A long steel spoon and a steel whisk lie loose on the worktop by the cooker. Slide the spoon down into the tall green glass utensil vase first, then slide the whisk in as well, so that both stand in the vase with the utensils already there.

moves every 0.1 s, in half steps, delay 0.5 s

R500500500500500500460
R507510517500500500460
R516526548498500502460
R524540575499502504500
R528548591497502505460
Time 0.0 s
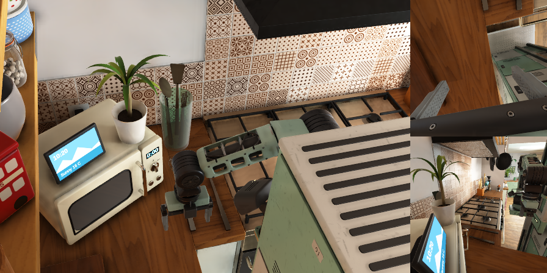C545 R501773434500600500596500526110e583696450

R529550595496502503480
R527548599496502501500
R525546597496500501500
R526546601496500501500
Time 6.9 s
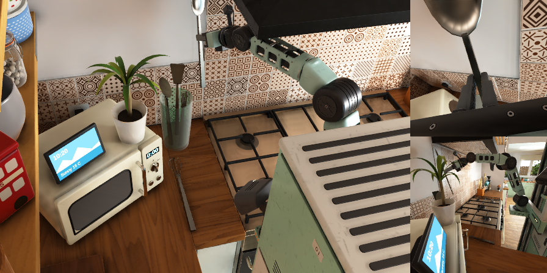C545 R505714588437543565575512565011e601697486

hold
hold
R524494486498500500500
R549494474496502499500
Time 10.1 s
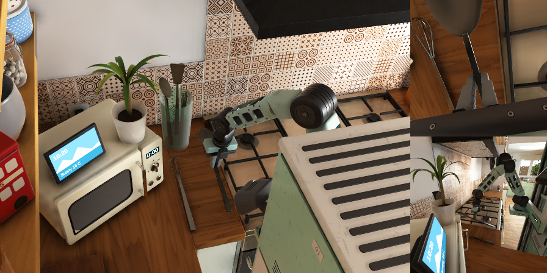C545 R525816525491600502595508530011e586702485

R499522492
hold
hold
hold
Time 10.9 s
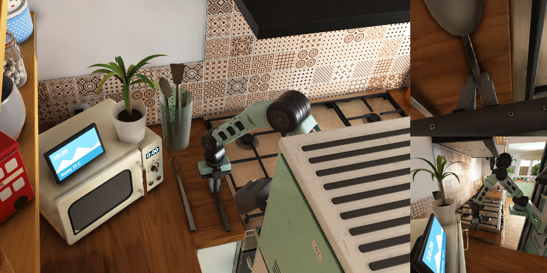C545 R525838516505598483597500526016e573718496

R490492538
R484496557
R483502563
R486506555
R493504531
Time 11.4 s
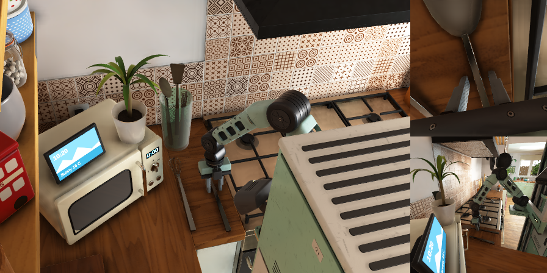C545 R525838517505598483597500526034e573718496

hold
hold
hold
R499500496500500500466
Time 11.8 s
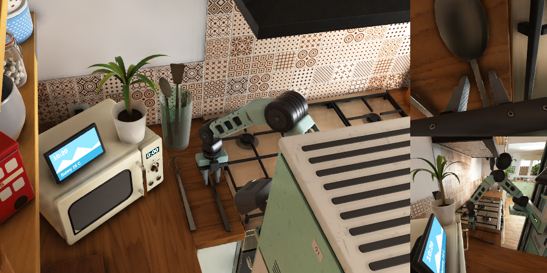C545 R522837527505598483597500526034e572722501

R499500494
R499500494
hold
hold
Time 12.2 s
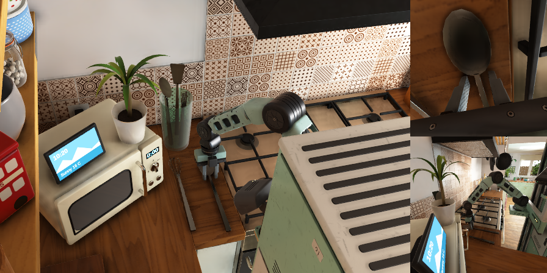C545 R521838532505598483597500526034e571725503

hold
hold
hold
hold
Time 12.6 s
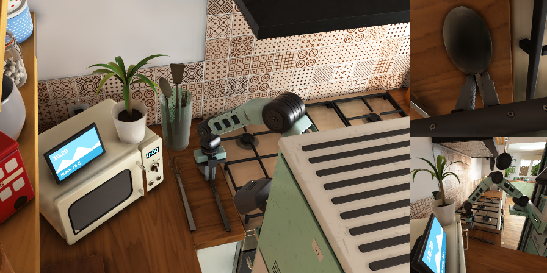C545 R521838531505598483597500526008e571725503

hold
R502500498
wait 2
R501472508505498503500
R501440518511498508500
R496412527518498513500
R495400531521496517500
R493392535523496519500
R496390539525496518500
R496392539527496518500
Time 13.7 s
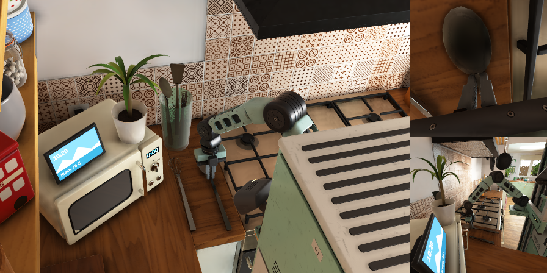C545 R521835532503599485596501527008e572724502

R496390539529494520500
R496388537529494520500
R498388537529494520500
R500388536529496520500
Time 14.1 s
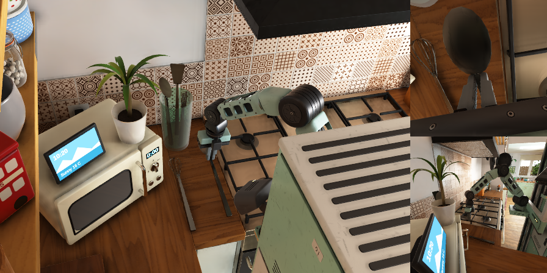C545 R520814539491600500595508530008e581711495

R500388536531494519500
R500386536533494519500
R500386536533494519500
R498386539533492519500
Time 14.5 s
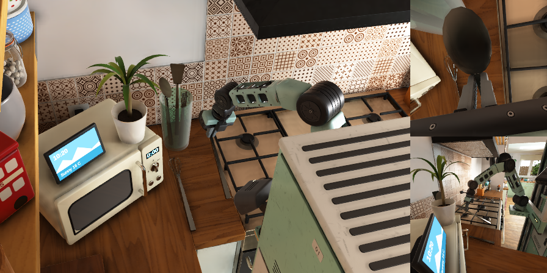C545 R519792548477595520592515536008e590701486

R496386541533492517500
R495388543531492517500
R491390544531492517500
R488392550531492516500
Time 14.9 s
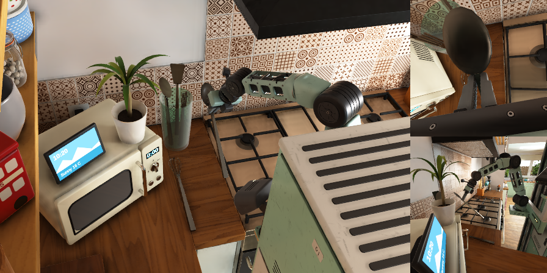C545 R519768556463584539588518544008e600694478

R480398554528492514500
R473402561526492512500
R465408564524492510500
R453418566520492509500
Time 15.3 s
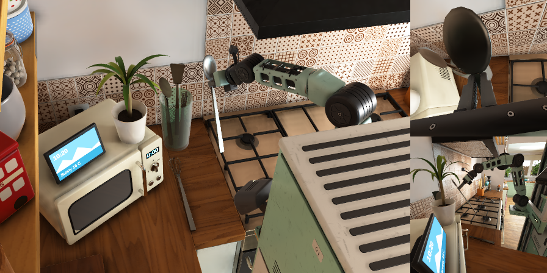C545 R518745565450568554583518553008e606691473

R441434564515494508500
R428458558513496506500
R420482549511496504500
R429498535509496505500
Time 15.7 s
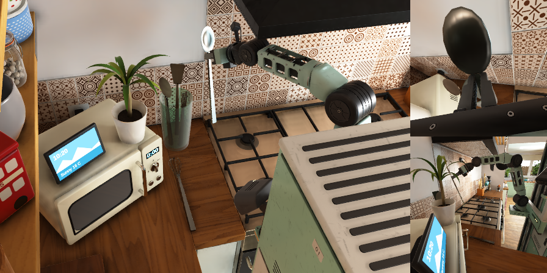C545 R514724577441551563578515561008e607692476

R445504523507498503500
R471500510
hold
hold
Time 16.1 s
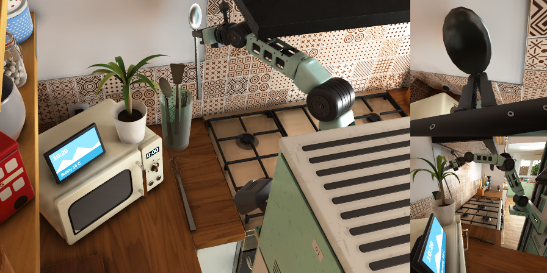C545 R501713590436542565575511566008e598699489

hold
hold
hold
R499496496
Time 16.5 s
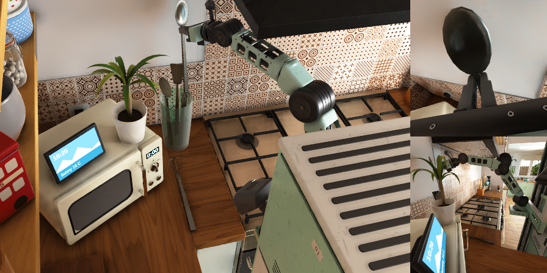C545 R491714595435539566574510567008e588708496

hold
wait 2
R503522491503500504500
R504550487505498505500
R507578483507498507500
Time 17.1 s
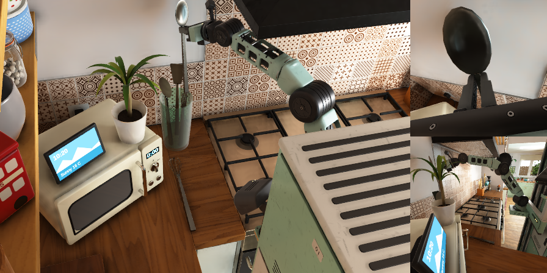C545 R491714595435539565574510567008e588708497

R509592480507496507500
R510602476507496509500
R511604478507498509500
R511606480507498507500
R509606482507496505500
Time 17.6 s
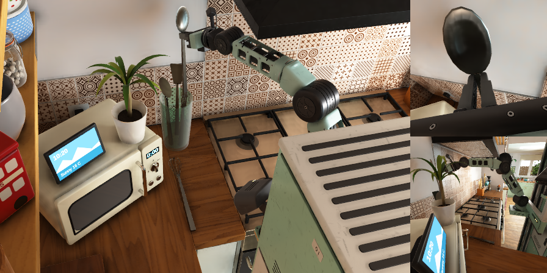C545 R492721594434535566573511568008e590705495

R508604489507496505500
R505594491507498505500e477526524
R501582496507498505500
R499566496505498503500
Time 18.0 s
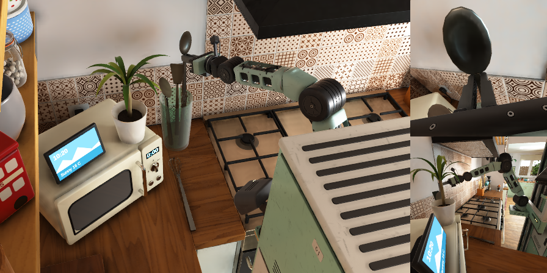C545 R494742590430527566571511570008e593703493

R500550500502498502500
R498534500502498502521
R498518498
hold
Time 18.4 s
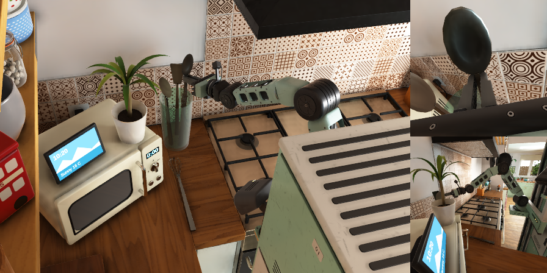C545 R495763588428521566569510572008e591707498

hold
R502498498
hold
hold
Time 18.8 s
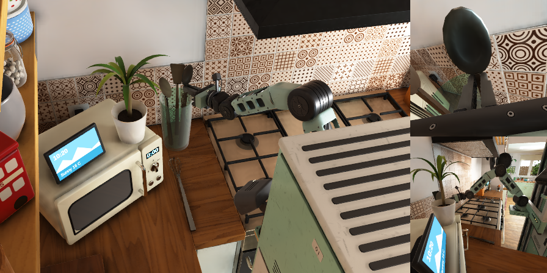C545 R495774588427519565568510573008e588712502

hold
hold
R519492481
R539488462
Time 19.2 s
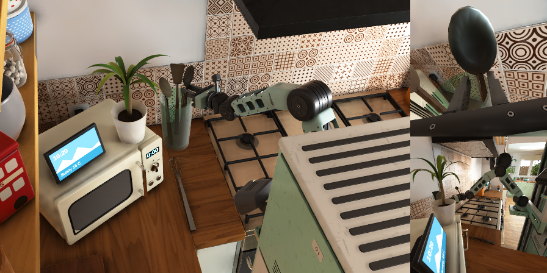C545 R495774588427519565568510573029e588712502

R556486445493500497500
R561490436487502492500
R556500429478504487500
R543516425471504484504
R531528424467504483500
R521534424465504483506
